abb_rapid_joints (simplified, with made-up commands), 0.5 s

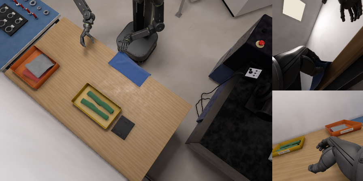R joints 79 37 -90 102 20 -47 142, 637 -30 951, 40 75 -53, 88 -47 0, 56, tips 12 5 104, 18 74 105, 3 73 105, -11 74 102, -23 74 92. L joints 0 18 -38 93 -115 -68 115, 501 168 829, 93 35 -8, -8 -3 -100, 11, tips 13 -26 105, 17 -52 106, 3 -45 106, -10 -49 102, -23 -47 92. Torso joints 652. Base. Camera 1031 669 2095, -24 -16 -96, -55 83 0
T_ROB_R: MoveAbsJ [79.4,37.1,-90.2,101.7,20.2,-47.4,141.7], v10, fine, tool0;
T_ROB_R: g_MoveTo 56.2;
T_ROB_R: Set_thumb [12.4,4.7,104.3];
T_ROB_R: Set_index [17.7,73.7,105.3];
T_ROB_R: Set_middle [3.4,73.3,104.9];
T_ROB_R: Set_ring [-10.8,73.8,102.2];
T_ROB_R: Set_little [-22.7,74.1,92.0];
T_ROB_L: MoveAbsJ [0.2,17.6,-38.4,93.4,-115.3,-68.0,114.6], v10, fine, tool0;
T_ROB_L: g_MoveTo 10.5;
T_ROB_L: Set_thumb [12.8,-25.7,104.8];
T_ROB_L: Set_index [17.2,-52.3,105.8];
T_ROB_L: Set_middle [3.3,-45.3,105.9];
T_ROB_L: Set_ring [-10.1,-48.7,102.0];
T_ROB_L: Set_little [-23.0,-47.2,91.7];
Set_torso [652.2];
Set_base [0.0,0.0,0.0];

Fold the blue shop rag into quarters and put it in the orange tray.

T_ROB_R: g_MoveTo 56.1;
T_ROB_R: Set_thumb [12.5,4.6,104.2];
T_ROB_R: Set_index [17.7,73.8,105.3];
T_ROB_R: Set_middle [3.4,73.8,104.9];
T_ROB_R: Set_ring [-10.4,73.7,102.1];
T_ROB_R: Set_little [-23.0,75.9,91.9];
T_ROB_L: g_MoveTo 0.0;
T_ROB_L: Set_thumb [12.9,-36.0,104.9];
T_ROB_L: Set_index [17.2,-40.2,104.9];
T_ROB_L: Set_middle [3.3,-37.5,104.9];
T_ROB_L: Set_ring [-10.2,-39.4,102.1];
T_ROB_L: Set_little [-23.1,-40.7,91.7];
Set_base [0.0,0.1,0.0];
